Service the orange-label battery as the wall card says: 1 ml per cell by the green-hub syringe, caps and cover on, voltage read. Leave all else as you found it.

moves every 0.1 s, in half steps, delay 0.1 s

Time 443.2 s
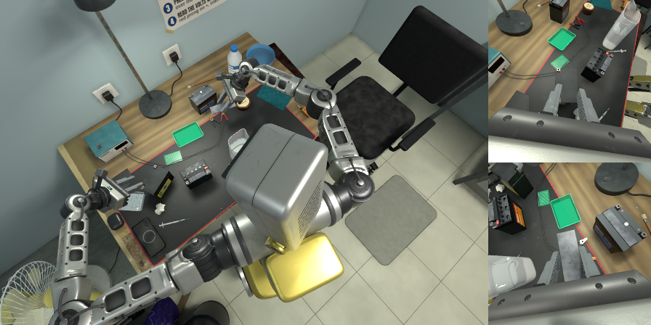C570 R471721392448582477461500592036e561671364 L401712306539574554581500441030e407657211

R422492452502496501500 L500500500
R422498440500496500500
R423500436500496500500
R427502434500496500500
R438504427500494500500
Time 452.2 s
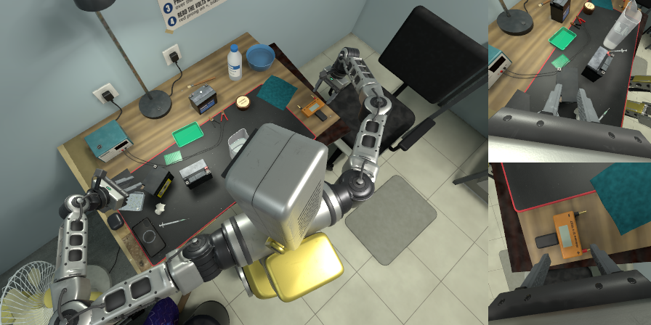C570 R588740419478596482437500577076e605673358 L401712306539574554581500441030e407657211

hold
hold
R500506500
R498516499
R495528497500498500500
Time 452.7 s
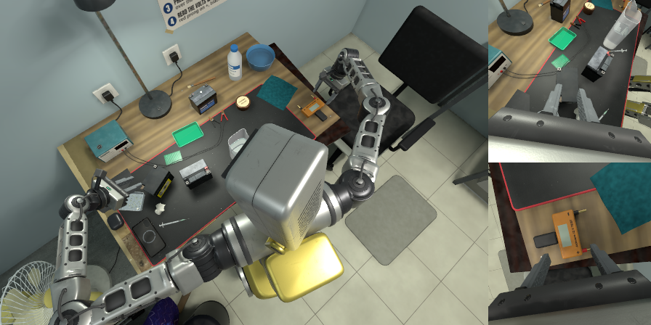C570 R588741419479596483437500578076e604674358 L401712306539574554581500441030e407657211

R494538494
R496540495
R498538496
R498530499
R498524499
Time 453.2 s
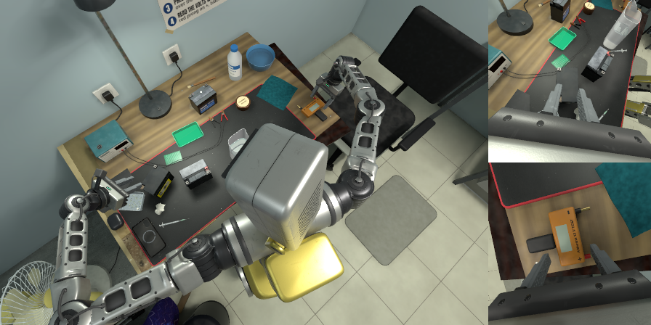C570 R587750418479596482436500577076e603678358 L401712306539574554581500441030e407657211

R500516500
R500510500
hold
hold
R500500500500500500460
